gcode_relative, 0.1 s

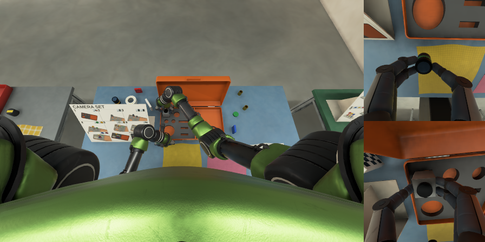R 497 111 76, -2 -2 -100, 0 -100 2, 38, tips 0 -28 145, 12 28 146, -12 28 147. L 263 101 113, 0 0 -100, -7 -100 0, 26, tips 0 22 145, 12 -21 146, -12 -20 146. Base. Head 0 69. Camera 89 1 939, 36 0 -93, 0 -100 0

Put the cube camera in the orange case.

T1 G91 G1 X0.2 Y0.2 Z-1.5 A0.0 B0.0 C0.0 S23.6
T2 G91 G1 X0.0 Y0.0 Z0.0 A0.0 B0.0 C0.0 S10.8
